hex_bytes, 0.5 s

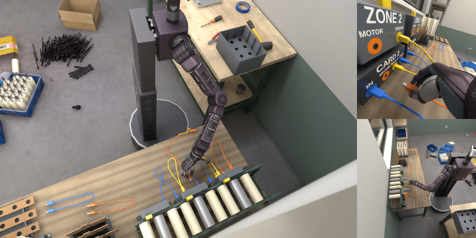R 168 1404 424, 17 90 -40, -93 0 -38, 10, tips 12 28 104, 20 51 105, 6 50 105, -9 36 47, -18 36 43. Base. Camera 2232, 7 87 49, 100 -8 0

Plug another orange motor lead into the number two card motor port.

800812801800800800FFF800800800800800800800800800800800800800800800800800800
